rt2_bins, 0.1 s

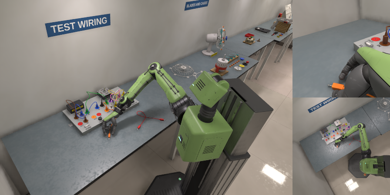R 459 -297 21, 6 68 -73, 99 -11 -1, 15, tips 16 26 124, 15 68 125, 6 43 74, -10 40 66. Base. Camera 506 549 957, -24 -76 -61, -97 23 9

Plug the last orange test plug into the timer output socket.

0 128 128 126 126 126 126 215 128 128 128 128 128 128 128 128 128 128 128 128 128 128 128
